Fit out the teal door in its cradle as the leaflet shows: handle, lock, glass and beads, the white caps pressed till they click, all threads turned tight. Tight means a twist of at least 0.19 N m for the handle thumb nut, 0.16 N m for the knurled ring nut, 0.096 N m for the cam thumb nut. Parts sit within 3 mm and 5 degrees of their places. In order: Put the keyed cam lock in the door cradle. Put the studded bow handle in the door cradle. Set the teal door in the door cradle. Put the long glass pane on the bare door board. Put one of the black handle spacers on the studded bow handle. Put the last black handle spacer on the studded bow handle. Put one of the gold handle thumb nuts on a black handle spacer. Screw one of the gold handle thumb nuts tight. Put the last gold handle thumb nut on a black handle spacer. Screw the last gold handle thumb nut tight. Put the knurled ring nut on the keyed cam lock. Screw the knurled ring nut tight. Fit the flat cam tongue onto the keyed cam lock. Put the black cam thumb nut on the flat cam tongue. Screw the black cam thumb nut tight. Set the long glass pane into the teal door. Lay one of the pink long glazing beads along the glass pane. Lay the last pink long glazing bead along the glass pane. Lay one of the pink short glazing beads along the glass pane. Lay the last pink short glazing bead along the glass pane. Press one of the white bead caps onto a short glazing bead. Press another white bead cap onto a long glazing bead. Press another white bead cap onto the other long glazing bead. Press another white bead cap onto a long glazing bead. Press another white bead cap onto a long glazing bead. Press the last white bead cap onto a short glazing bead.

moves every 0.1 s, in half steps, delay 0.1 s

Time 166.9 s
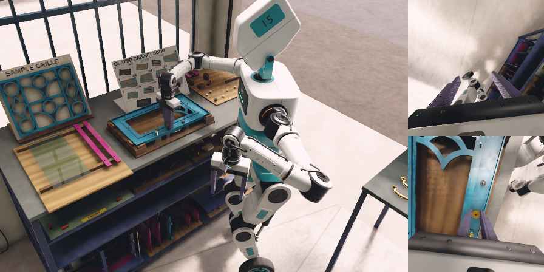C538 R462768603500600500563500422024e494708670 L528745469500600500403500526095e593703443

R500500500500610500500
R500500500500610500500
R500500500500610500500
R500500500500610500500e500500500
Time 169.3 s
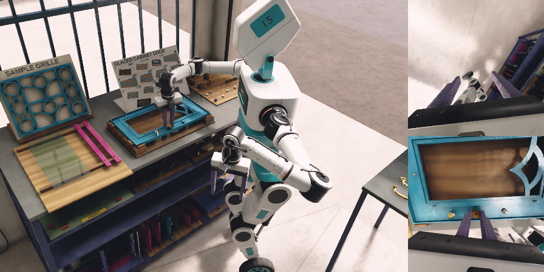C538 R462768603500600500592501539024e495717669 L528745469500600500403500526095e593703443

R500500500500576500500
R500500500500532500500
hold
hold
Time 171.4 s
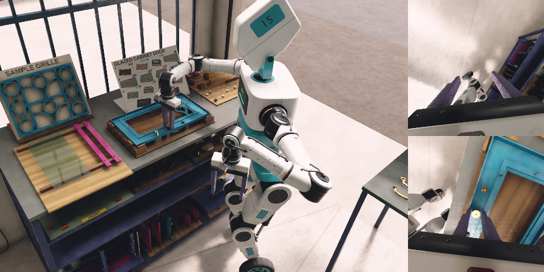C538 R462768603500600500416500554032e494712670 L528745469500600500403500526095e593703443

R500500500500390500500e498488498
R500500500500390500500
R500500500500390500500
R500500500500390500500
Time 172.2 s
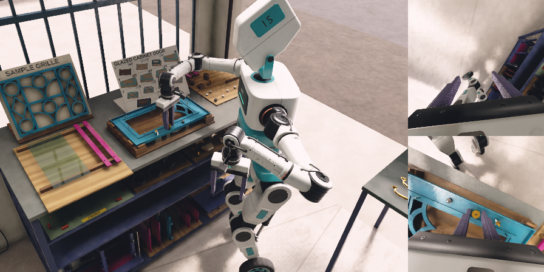C538 R462768602500600500454500411032e494710670 L528745469500600500403500526095e593703443

R500498500500390500500
R500500500498388500500
R500500500498390500487e501492504
R500500500500390500500
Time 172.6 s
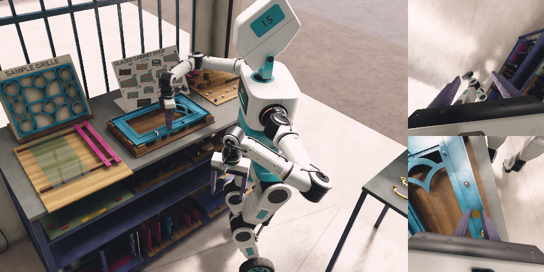C538 R462768603500600500535500406032e494709670 L528745469500600500403500526095e593703443

R500498500500398500500
R500500500500436500500
R500500500500484500500
R500500500500542500493
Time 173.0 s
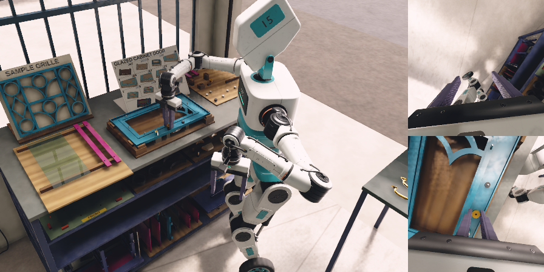C538 R462768603500600500581500441024e494708670 L528745469500600500403500526095e593703443

R500500500500588500504
R500500500500608500500e500500500
R500498500500610500500
R500498500500610500500
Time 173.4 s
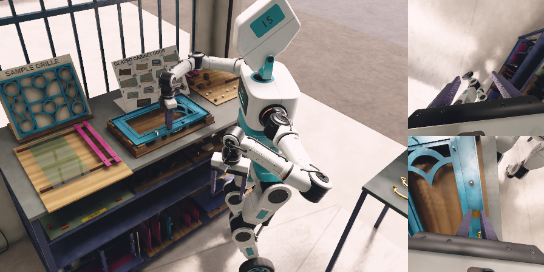C538 R462768603500600500530500405024e494709670 L528745469500600500403500526095e593703443

R500500500500610500500
R500500500500610500500
R500498500500610500500e500498500
R500498500500610500500
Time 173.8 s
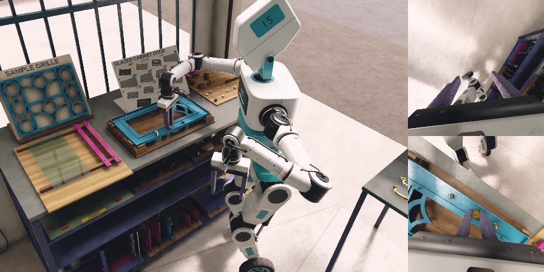C538 R462768603500600500450500414024e494710670 L528745469500600500403500526095e593703443

R500498500500610500500
R500498500500612500500
R500498500500612500500
R500498500500610500500e500500500
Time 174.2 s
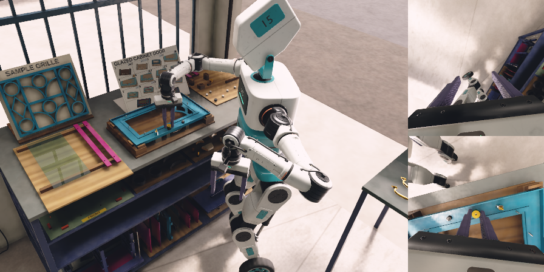C538 R462768603500600500402500480024e494711670 L528745469500600500403500526095e593703443

R500498500500610500500
R500498500500610500500
R500498500500610500500
R500498500500610500500
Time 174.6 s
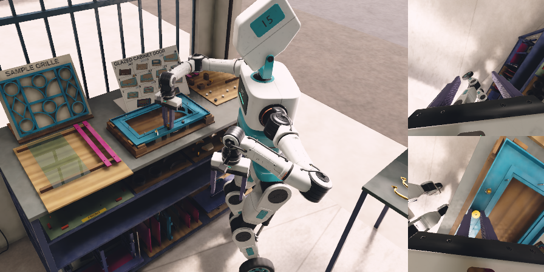C538 R462768603500600500419500559024e494712670 L528745469500600500403500526095e593703443

R500498500500610500500e500502498
R502498500500610500500
R502498500500610500500
R502498500500610500500
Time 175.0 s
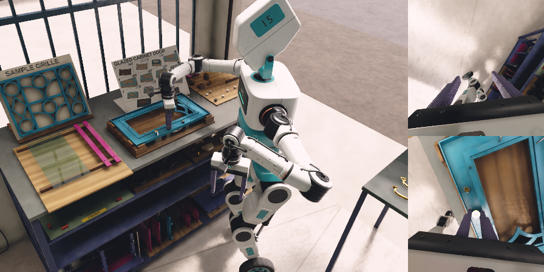C538 R462768603500600500489500599024e494713669 L528745469500600500403500526095e593703443

R500498500500610500500e500504498
R500498500500610500500
R500498500500612500500
R500498500500612500500
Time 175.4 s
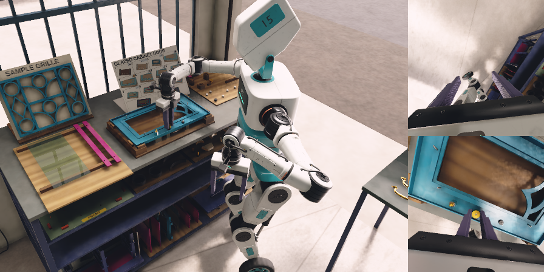C538 R462768603500600500566500575024e494715669 L528745469500600500403500526095e593703443

R500498500500610500510e500504498
R500498500500610500508
R500498500500602500500
R500498500500564500500
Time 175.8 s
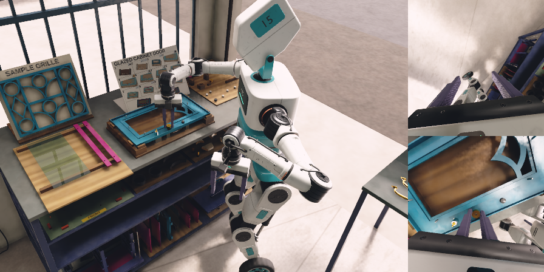C538 R462768603500600500600500502024e494717668 L528745469500600500403500526095e593703443

hold
R502500500500504500500
hold
hold
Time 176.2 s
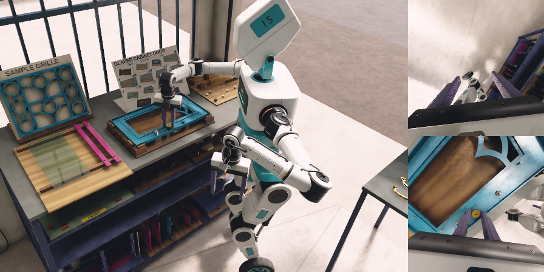C538 R462767603500600500599500483032e494718668 L528745469500600500403500526095e593703443

hold
R500500500500452500500
R500500500500406500500
R500500500500390500500e499486504
R500500500500390500500
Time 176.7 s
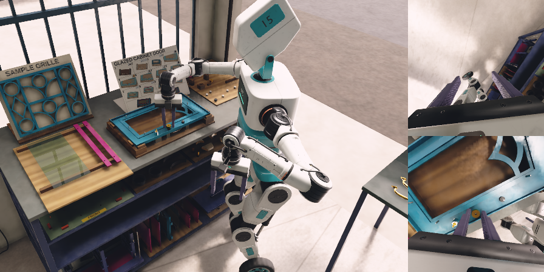C538 R462767603500600500598500518032e494718668 L528745469500600500403500526095e593703443

R500500500500390500500
R500500500500390500500
R498500500500390500500
R500500500502390500500e498486502
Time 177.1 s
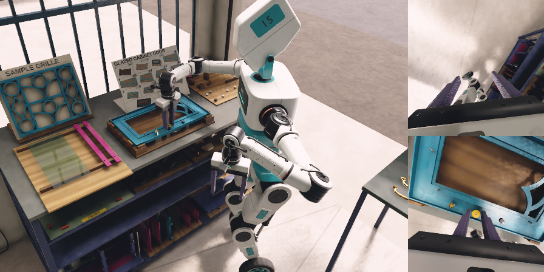C538 R462768603500600500553500585032e494715669 L528745469500600500403500526095e593703443

R500502500502390500500
R500500500500390500500
R500500500500390498500
R500500500500390500500
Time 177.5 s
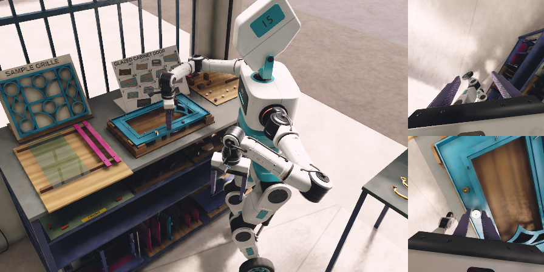C538 R462768603500600500473500596032e494713669 L528745469500600500403500526095e593703443

R500500500500390500500e498488500
R500500500500390500500
R500500500500390500500
R500500500500390500500
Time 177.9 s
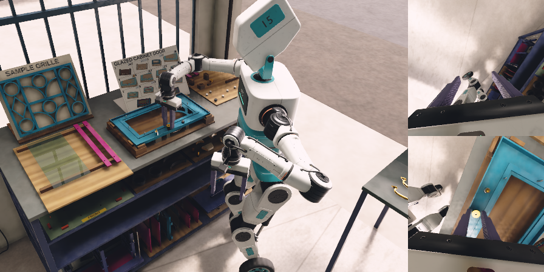C538 R462768603500600500411500545032e494712670 L528745469500600500403500526095e593703443

R500500500500388500500
R500500500500388500500
R500500500500390500500e501490504
R500500500500390500500
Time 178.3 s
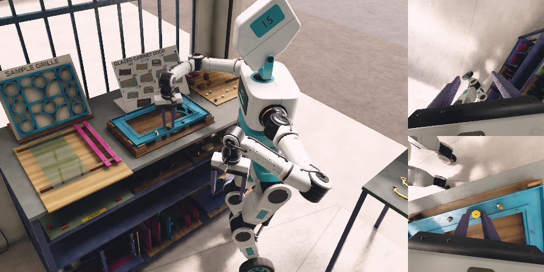C538 R462768603500600500407500464032e494711670 L528745469500600500403500526095e593703443

R500500500500390500500
R500500500500390500500
R500500500500390500500
R500500500500390500500e501492504
